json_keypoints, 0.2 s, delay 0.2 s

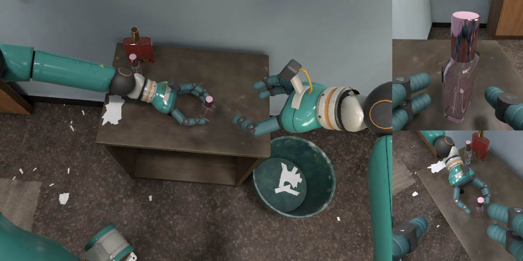R 539 73 312, -18 66 -73, 97 24 -2, 60, tips 0 -39 146, 12 38 146, -12 38 146. L 561 213 40, 60 -71 -37, -76 -65 -1, 54, tips 0 36 145, 12 -35 146, -12 -35 146. Camera 296 -32 789, 26 26 -93, 76 -65 3
{"right": {"points": [560.3, -6.3, 400.0, 500.1, 63.6, 313.4, 577.8, 82.5, 311.6], "thumb": [0.0, -39.1, 145.6], "index": [11.5, 37.9, 146.2], "middle": [-11.5, 37.9, 146.2]}, "left": {"points": [488.5, 298.1, 84.6, 532.8, 189.3, 40.0, 589.4, 237.6, 40.4], "thumb": [0.0, 36.2, 145.2], "index": [11.5, -35.2, 146.4], "middle": [-11.5, -35.2, 146.4]}}

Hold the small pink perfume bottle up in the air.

{"right": {"points": [560.3, -6.3, 399.9, 499.7, 63.5, 313.3, 578.1, 82.6, 311.5], "thumb": [0.0, -39.9, 145.4], "index": [11.5, 38.3, 146.2], "middle": [-11.5, 38.3, 146.2]}, "left": {"points": [490.8, 294.6, 83.1, 535.8, 186.5, 38.4, 591.0, 233.7, 38.7], "thumb": [0.0, 34.7, 145.2], "index": [11.5, -34.2, 146.4], "middle": [-11.5, -34.2, 146.4]}}
